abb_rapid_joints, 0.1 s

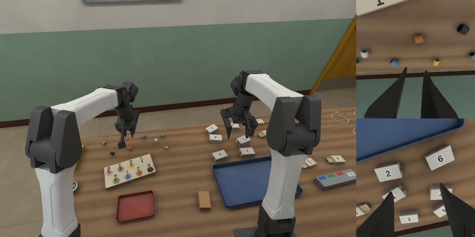R joints 0 23 77 79 89 0, 395 -296 919, 1 2 -100, 0 100 2, 75. L joints 20 27 79 55 98 8, 471 170 885, 34 2 -94, 16 98 8, 28. Camera -76 -7 1453, 75 -6 -66, -8 -100 0
T_ROB_R: MoveAbsJ [0.0,23.1,77.1,79.0,88.7,0.2], vmax, fine, tool0;
T_ROB_R: g_MoveTo 75.0;
T_ROB_L: MoveAbsJ [19.8,27.4,78.5,55.4,97.8,8.4], vmax, fine, tool0;
T_ROB_L: g_MoveTo 28.3;

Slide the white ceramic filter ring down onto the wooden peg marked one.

T_ROB_L: MoveAbsJ [24.1,27.9,81.3,46.3,99.5,10.3], vmax, fine, tool0;
